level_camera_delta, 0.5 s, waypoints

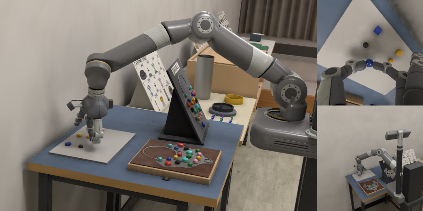R -195 647 1662, -5 99 13, -39 -14 91, 15, tips 0 -22 158, 30 116 164, 0 16 160, -30 117 163. Camera 1525, 2 29 96, 100 -8 0

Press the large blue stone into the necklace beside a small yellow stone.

R602472471500507500485t500502499i500501499m500497498r500495505
